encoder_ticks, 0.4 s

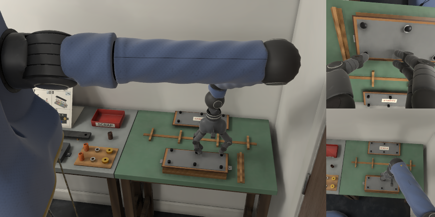R joints 48 90 -84 107 -55 -11 22, 442 -691 885, 2 0 -100, 13 99 0, 67, tips 0 -44 174, 15 46 177, -15 46 176. Torso joints 906. Base. Camera -705 -554 1909, 82 5 -57, 4 -100 -3
2599,3067,1090,3266,1427,1927,2293,67,0,-44,174,15,46,177,-15,46,176,906,0,0,2048

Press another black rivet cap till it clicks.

2608,3091,1115,3298,1406,1972,2304,72,0,-49,177,15,46,176,-15,46,177,905,0,0,2048
